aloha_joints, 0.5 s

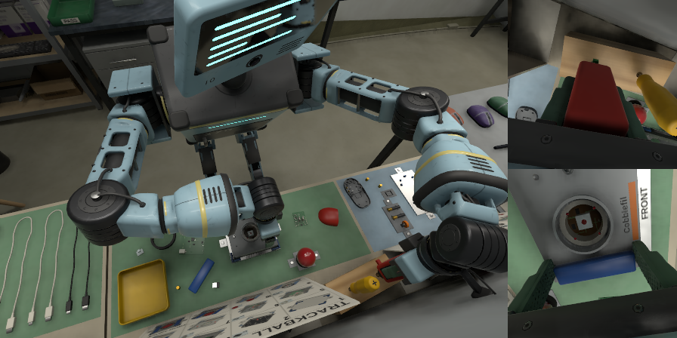R joints 135 15 -100 106 -81 78 0, 440 3 46, 0 5 -100, -100 1 0, 91. L joints 144 28 -104 60 108 -95 38, 648 243 164, 0 -1 -100, 12 -99 1, 42. Torso joints 303. Base. Camera 639 -105 727, -50 17 -85, 29 96 3
[2.506, 0.480, -1.810, 1.050, 1.887, -1.656, 0.667, 0.38, 2.360, 0.265, -1.737, 1.844, -1.415, 1.362, -0.008, 0.83, 0.303, 0.000, 0.000, 0.000]

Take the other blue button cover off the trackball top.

[2.507, 0.479, -1.810, 1.049, 1.887, -1.658, 0.667, 0.26, 2.349, 0.328, -1.703, 1.890, -1.421, 1.313, -0.018, 0.72, 0.303, 0.000, 0.000, 0.000]
